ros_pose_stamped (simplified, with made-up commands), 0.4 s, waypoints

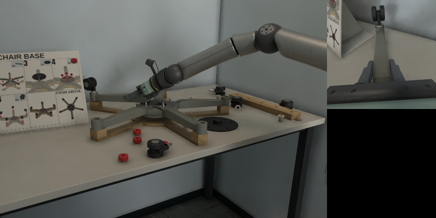R 905 0 82, 86 17 -49, 19 -98 0, 36. Camera 75 974 427, 54 -79 -30, -82 -57 1
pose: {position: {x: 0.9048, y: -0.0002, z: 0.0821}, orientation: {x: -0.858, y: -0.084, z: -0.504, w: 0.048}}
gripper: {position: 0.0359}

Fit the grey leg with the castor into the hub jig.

pose: {position: {x: 0.9039, y: -0.0005, z: 0.0812}, orientation: {x: -0.860, y: -0.085, z: -0.501, w: 0.048}}
gripper: {position: 0.0509}
